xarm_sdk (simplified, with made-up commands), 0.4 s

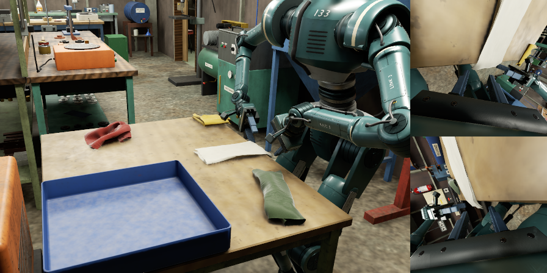R 196 -145 14, 20 89 -41, -10 -39 -91, 46. L 208 14 37, -7 -67 -74, 5 -74 67, 42. Base. Camera 873 958 518, -37 -85 -37, -92 40 2
right.set_servo_cartesian([195.6, -145.4, 13.9, -113.9, 0.8, -12.8])
right.set_gripper_position(352)
left.set_servo_cartesian([207.9, 13.9, 37.4, 137.9, 5.0, -0.5])
left.set_gripper_position(324)
base.move(0.0, 0.0, 0.0)

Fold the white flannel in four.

right.set_servo_cartesian([196.9, -138.5, 5.6, -113.5, 0.5, -12.8])
left.set_servo_cartesian([206.8, 4.1, 19.5, 137.9, 5.1, -0.5])
base.move(0.2, 0.0, 0.0)
